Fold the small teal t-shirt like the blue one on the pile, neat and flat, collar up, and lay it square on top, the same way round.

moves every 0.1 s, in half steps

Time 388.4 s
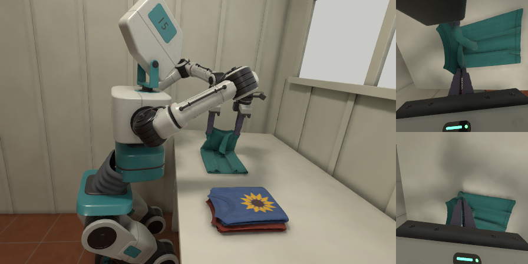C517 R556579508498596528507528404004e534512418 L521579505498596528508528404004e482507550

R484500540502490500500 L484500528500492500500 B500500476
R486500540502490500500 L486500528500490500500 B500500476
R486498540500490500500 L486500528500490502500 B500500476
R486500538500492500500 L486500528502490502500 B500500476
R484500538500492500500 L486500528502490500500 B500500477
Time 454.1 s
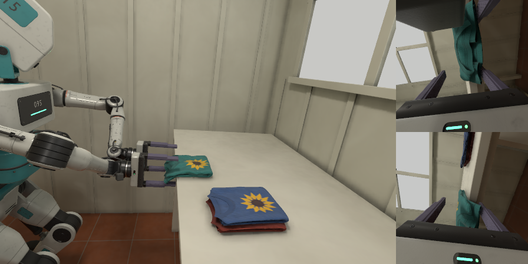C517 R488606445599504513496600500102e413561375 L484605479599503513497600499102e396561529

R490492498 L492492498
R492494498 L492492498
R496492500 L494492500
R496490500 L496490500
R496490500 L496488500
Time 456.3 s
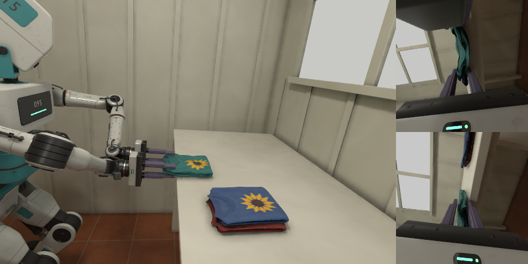C517 R486605445599503513496600500030e413561374 L482605478599503512497600500030e396560529

R500508500 L500508500500500502490
R500506500 L500506500500500500497
R500506500 L500506500
R500506500 L500506500
hold
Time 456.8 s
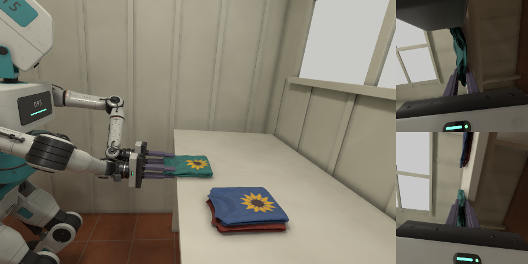C517 R486607445599504513496600500018e413563374 L482607478599503512497600499018e396562529

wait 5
R500500500500500500496 L500500500500500500496
hold
hold
R500500500500500500496
hold
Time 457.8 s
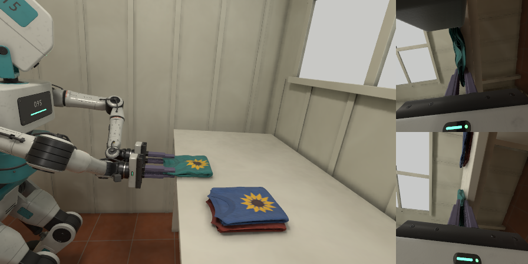C517 R486607445599504513496600500011e413563374 L482607478599503512497600499014e396562529

R500500500500500500497 L500500500500500500496
hold
R500500500500500500497 L500500500500500500497
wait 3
L500500500500500500497
L500500500500500500506
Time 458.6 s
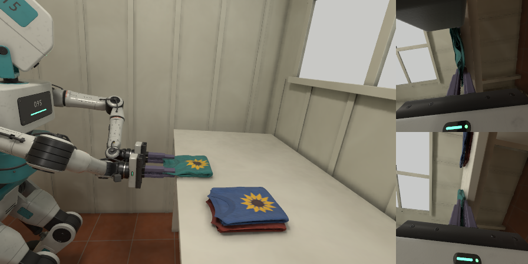C517 R486607445599503513497600500008e413563374 L482607478599503512497600499009e396562529

L500500500500500502506
hold
hold
hold
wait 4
R500492500500500502500e502486502 L500494500
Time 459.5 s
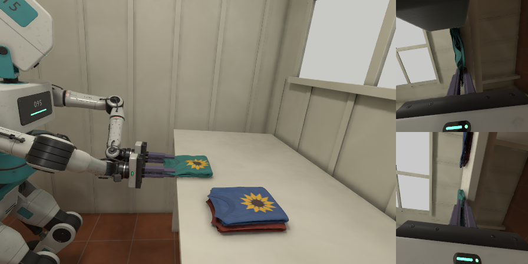C517 R486607445599503513497600500008e413563374 L482607478599504512496600499009e396561529

R500486500498500504500 L500486500500498502500
R502482500498500504500 L500480500500498506500
R502478498500500506500 L502480500500500506500
R502476500498500508500 L504478502500500506500
R504472502498500508500 L504472502498498506500
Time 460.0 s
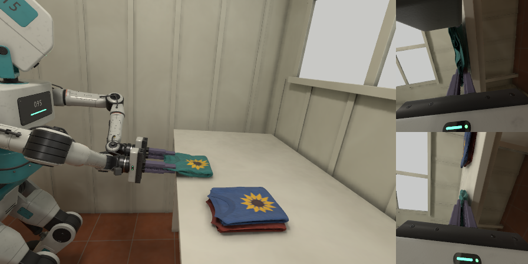C517 R487603445599508513492600499008e413557373 L483603478599508512492600500009e396557531

R506470502498500510500 L504470500498498510500
R508468500498500512500 L508470500498500512500
R510466500498500514500e496482492 L512468502498500514500e496458510
R514466502498500514500e496456492 L514464504498500516500
R518462500498500516500 L518462502498500516500
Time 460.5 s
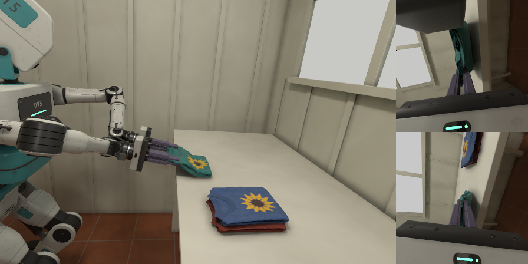C517 R489593445597520512480598497008e413548370 L485593479597520513480598498009e395548533

R520458502498500516500 L520460502498500516500
R524462502498500516500 L522460504498500516500
R524462502498500516500 L524458504498500516500
R524460504498500516500 L524460504498500516500
R524460504498500516500 L524462502498500516500
